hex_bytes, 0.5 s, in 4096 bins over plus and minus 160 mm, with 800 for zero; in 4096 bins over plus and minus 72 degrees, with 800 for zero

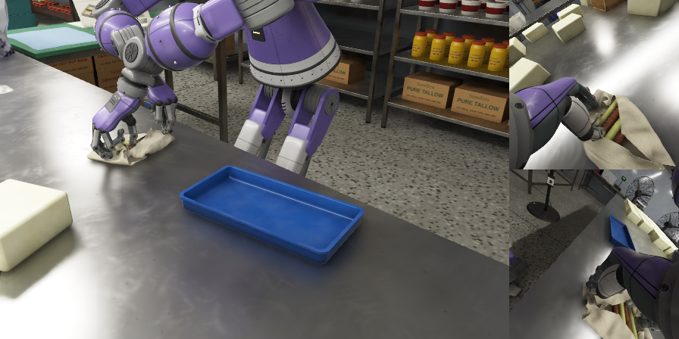R -215 433 1063, 1 100 -1, 69 -1 -72, 0, tips 16 40 125, 23 48 125, 8 47 125, -10 43 55. L -306 438 966, 7 97 25, 82 -19 54, 44, tips 15 -17 124, 24 -76 125, 6 -76 125, -10 -40 66. Base. Camera 466, 0 46 89, 100 0 0

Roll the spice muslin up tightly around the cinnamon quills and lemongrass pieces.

800800800800800800FFF8008008008008008008008008008008008007EE7BD7F2800800800B898007BC800800869800800869800800800800800800800
